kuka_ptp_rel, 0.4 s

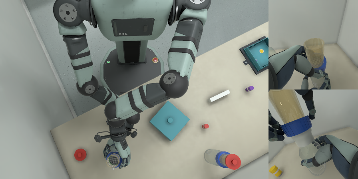R joints 51 2 68 54 -80 86 -52, 599 -96 860, 93 8 -36, 8 -100 -1, 64, tips 14 2 104, 19 77 106, 4 78 105, -10 78 102. L joints 97 -13 63 70 64 37 55, 599 -95 957, 46 -47 -75, -70 -71 0, 67, tips 13 0 104, 18 -78 105, 3 -80 105, -11 -80 102. Torso joints 784. Base. Camera 512 -16 1906, -21 1 -98, 4 100 1

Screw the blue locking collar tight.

R: PTP_REL {A1 0.18, A2 6.55, A3 0.83, A4 9.74, A5 2.89, A6 -7.24, A7 0.66}
R: GRIP(48.5)
L: PTP_REL {A1 2.64, A2 5.21, A3 -3.34, A4 6.93, A5 -11.35, A6 -0.84, A7 -8.78}
L: GRIP(47.0)
L: SET_thumb({thumb_x 0.2, thumb_y -12.7, thumb_z 1.1})
L: SET_index({index_x -0.1, index_y 6.8, index_z 1.0})
L: SET_middle({middle_x 0.0, middle_y 3.2, middle_z 0.0})
L: SET_ring({ring_x 0.1, ring_y 6.7, ring_z 0.0})
